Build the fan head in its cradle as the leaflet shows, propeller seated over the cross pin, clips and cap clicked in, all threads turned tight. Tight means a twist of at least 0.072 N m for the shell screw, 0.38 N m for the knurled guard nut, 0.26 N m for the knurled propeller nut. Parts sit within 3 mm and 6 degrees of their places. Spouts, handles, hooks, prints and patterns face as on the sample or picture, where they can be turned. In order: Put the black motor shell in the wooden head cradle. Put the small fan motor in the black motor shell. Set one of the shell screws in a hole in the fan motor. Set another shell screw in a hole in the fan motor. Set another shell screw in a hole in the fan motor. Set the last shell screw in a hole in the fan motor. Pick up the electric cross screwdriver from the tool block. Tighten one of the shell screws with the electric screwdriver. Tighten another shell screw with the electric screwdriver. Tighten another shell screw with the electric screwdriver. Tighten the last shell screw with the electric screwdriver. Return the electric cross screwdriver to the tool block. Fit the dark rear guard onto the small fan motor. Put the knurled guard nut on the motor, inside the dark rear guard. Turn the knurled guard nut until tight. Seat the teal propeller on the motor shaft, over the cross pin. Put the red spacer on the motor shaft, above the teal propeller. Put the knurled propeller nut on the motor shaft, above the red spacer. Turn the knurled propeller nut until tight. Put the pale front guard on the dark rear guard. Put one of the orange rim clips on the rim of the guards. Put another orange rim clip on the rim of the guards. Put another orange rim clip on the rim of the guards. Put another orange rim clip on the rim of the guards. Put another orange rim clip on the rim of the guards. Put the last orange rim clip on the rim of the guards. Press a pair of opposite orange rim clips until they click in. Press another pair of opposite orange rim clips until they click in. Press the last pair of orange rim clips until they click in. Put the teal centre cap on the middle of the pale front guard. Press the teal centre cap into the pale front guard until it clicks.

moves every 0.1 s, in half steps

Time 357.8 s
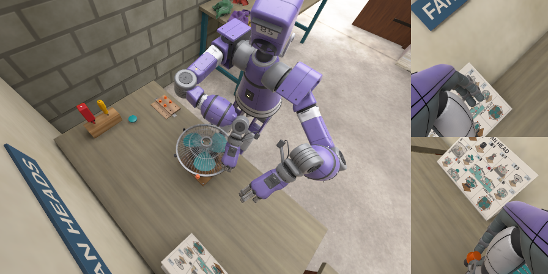C559 R542711333500600497467497406003t515534624i516560626m506544567r490542560e489652402 L553670295491599495586511551064t515493624i524414625m507413625r490460566e635669326

Rt500498500i500502500
Rt500497500
Rt500498500
Ri499502500m500500502r500499502
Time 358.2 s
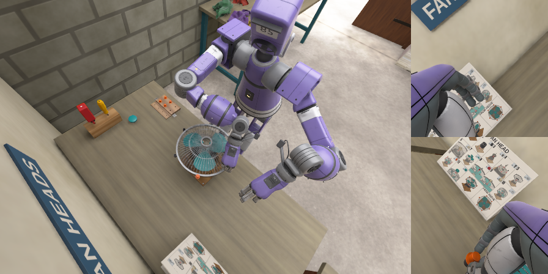C559 R543711333500600497467497406007t515531624i516561626m506544567r490542560e489652402 L553670295491599495586511551064t515493624i524414625m507413625r490460566e635669326

Rt500499500i499502500m500499504r500499504
R500484500500498500500t500497500i500504500m500499505r500499505
R500454502500494500500
R496420503500484500500i500503500m500500502r500500502
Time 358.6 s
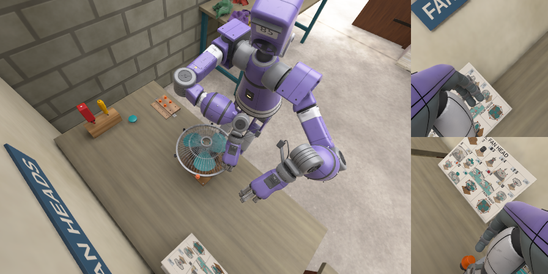C559 R543705334500600497470497405011t515528624i516565625m506543572r490540565e488650402 L553670295491599495586511551064t515493624i524414625m507413625r490460566e635670326

R491398505500472500500m500500502r500500501e473436524
R481390511500464500500r500500501e463432538
R470388519500460500500e455436551
R454402531502458500500
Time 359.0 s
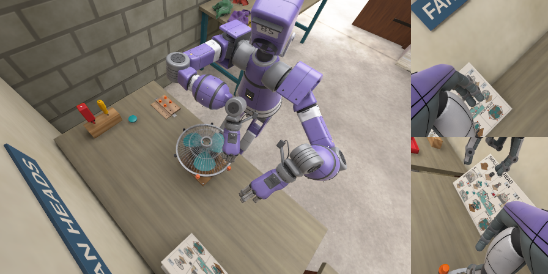C559 R538683337501600497495497400012t515528624i515566626m507543574r490540566e481637409 L553671295491599495586511551064t515493624i524414625m507413625r490460566e635669326

R435418540502458500500
R421440550502458500500
R410464558502460500500
R404488561502460500500
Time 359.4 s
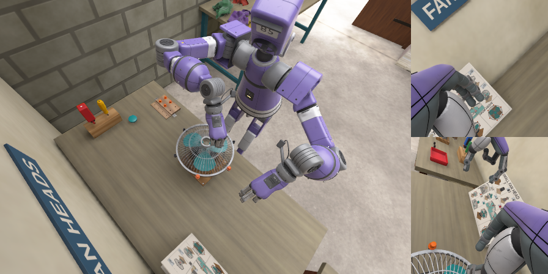C559 R521672347502600498524497403012t515528624i515566626m507543574r490540566e469635427 L553670295491599495586511551064t515493624i524414625m507413625r490460566e635669326

R402506561502460500500
R402520563500458502500e466534594
R405526565500458502500e475534589
R409534570502458502500e482536582
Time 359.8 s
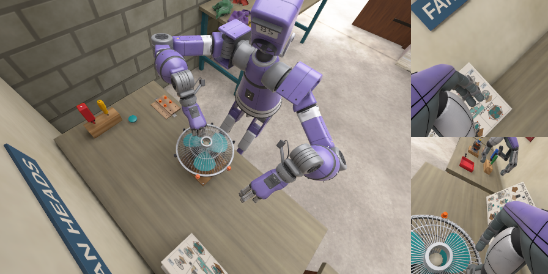C559 R502676360502600498550498414012t515528624i515566626m507543574r490540566e462641447 L553670295491599495586511551064t515493624i524414625m507413625r490460566e635669326

R416538573502458500500e489536572
R420544575502458502500
R424546576500458502500
R429550581500458502500
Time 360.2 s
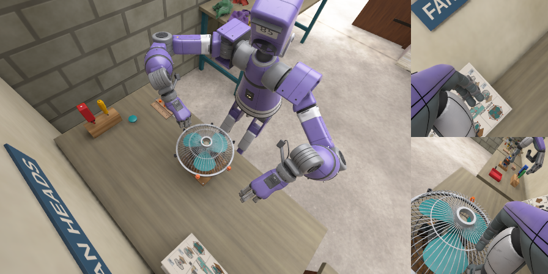C559 R488684374502600499570498429012t515528624i515566626m507543574r490540566e460649461 L553670295491599495586511551064t515493624i524414625m507413625r490460566e635670326

R436554584500458502500
R442558585502458502500
R448560585502458502500e506514544
R452560586500458502500e506510542
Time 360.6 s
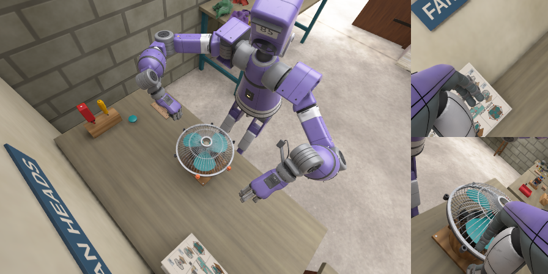C559 R476695391502600500588498452012t515528624i515566626m507543574r490540566e461654472 L553670295491599495586511551064t515493624i524414625m507413625r490460566e635669326

R454562588500458502500e508510541
R461568589502460500500
R463566590500458502500
R467570592500458502500
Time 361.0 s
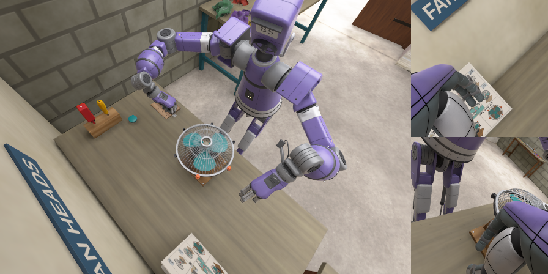C559 R466710412501600499599499483012t515528624i515566626m507543574r490540566e463657480 L553670295491599495586511551064t515493624i524414625m507413625r490460566e635669326

R469570590500458502500
R471570589502458502500
R473570589502458502500
R471570589500460502500
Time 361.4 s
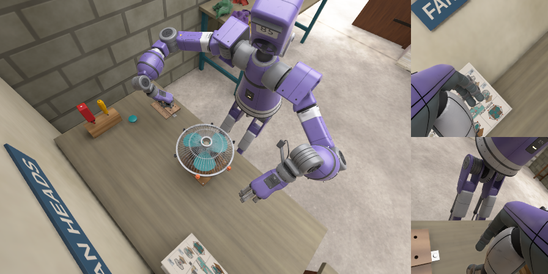C559 R461722428501600500600499509012t515528624i515566626m507543574r490540566e465659486 L553670295491599495586511551064t515493624i524414625m507413625r490460566e635669326

R471572589500458500500
R471572589500458500500e509504521
R473572587500458502500e506504515
R473568579500462502500
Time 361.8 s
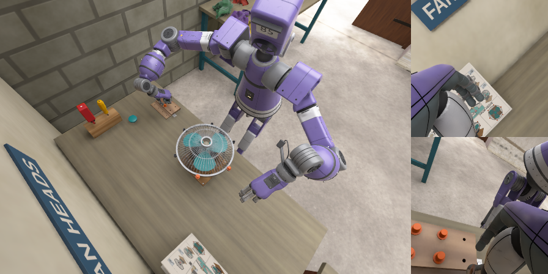C559 R455739448500600500592500540012t515528624i515566626m507543574r490540566e467661490 L553670295491599495586511551064t515493624i524414625m507413625r490460566e635669326

R479562564500468502500
R488544540500478500500
R495522519
hold
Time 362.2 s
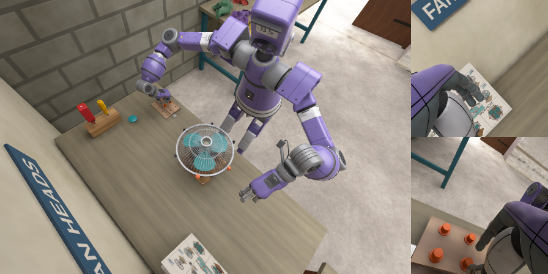C559 R452747456501600500586500552012t515528624i515566626m507543574r490540566e468663491 L553670295491599495586511551064t515493624i524414625m507413625r490460566e635669326

R500500500500500502500
hold
hold
R500512500
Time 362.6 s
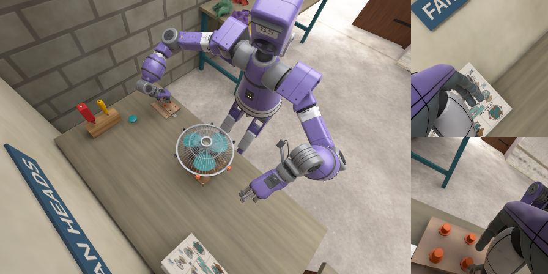C559 R452747456500600500586500552012t515528624i515566626m507543574r490540566e468663491 L553670295491599495586511551064t515493624i524414625m507413625r490460566e635669326

R500526500
R500532500
R500526498
R500514500
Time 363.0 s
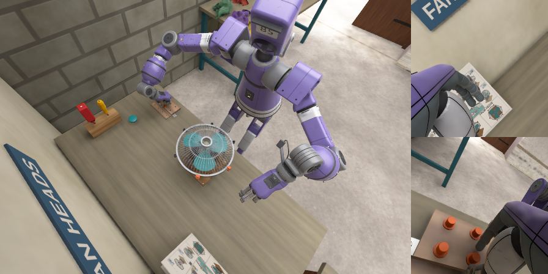C559 R452752456500600500586500552012t515528624i515566626m507543574r490540566e468666489 L553670295491599495586511551064t515493624i524414625m507413625r490460566e635669326

R500506500
hold
Rt500502501i500497500
Rt500504501i500495500
Rt500504500i500494500
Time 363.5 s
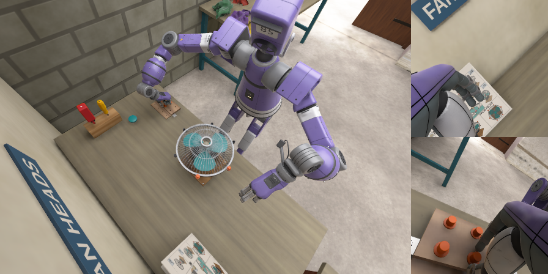C559 R452753456500600500586500552010t515529625i515564626m507543574r490540566e468666489 L553670295491599495586511551064t515493624i524414625m507413625r490460566e635669326

Rt500506500i500494500
Rt500506500i501494500
Ri501494500
Rt500502499i501496499
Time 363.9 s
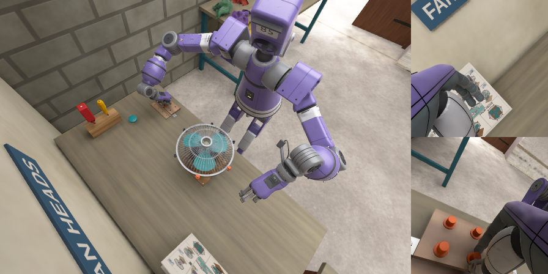C559 R452752456500600500586500552003t515534625i516560627m506543574r490540566e468666489 L553670295491599495586511551064t515493624i524414625m507413625r490460566e635669326

Rt500506497i501492497m500500498r500500499
R500498500t501510496i502490496m500500497r500500497
R500484500i501491497m500500497
R500468500m500500497r500500497
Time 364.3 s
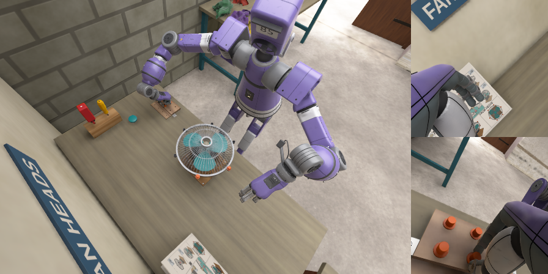C559 R452752456500600500586500552002t515534624i516558626m507543571r490540564e468665489 L553670295491599495586511551064t515493624i524414625m507413625r490460566e635669326

R500474500i501491497m500500497r500500497
Rt501509498m500500497
Rm500500497r500500497
hold
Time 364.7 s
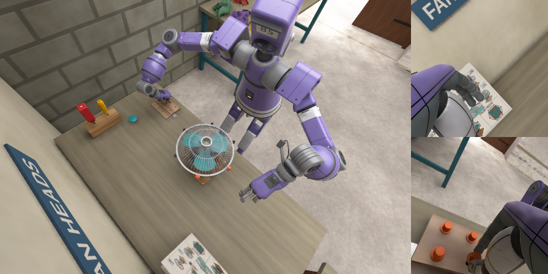C559 R452748456500600500586500552002t515534624i516558626m507544568r490540560e468664491 L553670295491599495586511551064t515493624i524414625m507413625r490460566e635669326

R504496497m500500497r500501497
R517476481
R533454461m500500497r500501498
R548438444
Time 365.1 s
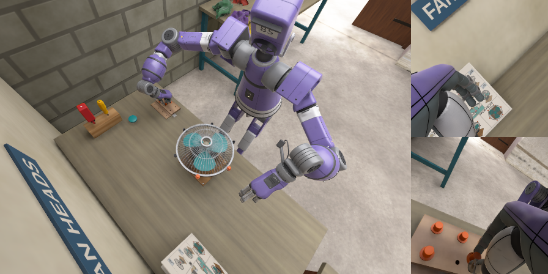C559 R456744452500600500586500552002t515534624i516558626m507544565r490542557e468663491 L553670295491599495586511551064t515493624i524414625m507413625r490460566e635669326

R557430435m500501498r500501499
R561426432500502498500e490484485
R561428432500506498500e489486479
R561428432500514498500e489486477
